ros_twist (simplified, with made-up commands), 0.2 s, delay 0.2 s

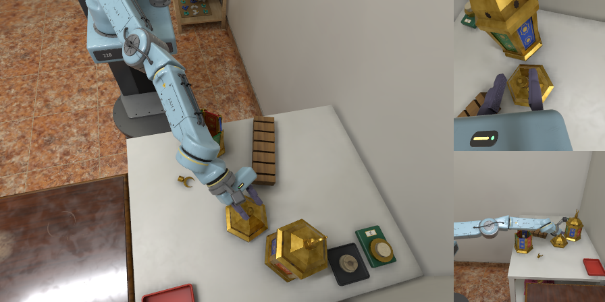R 899 289 106, 70 45 -56, 54 -84 0, 40. Camera 1030 179 707, -45 15 -88, 24 97 5

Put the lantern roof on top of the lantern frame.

twist: {linear: {x: -0.009, y: 0.011, z: -0.050}, angular: {x: 0.02, y: -0.02, z: 0.00}}
gripper: {position: 0.040}
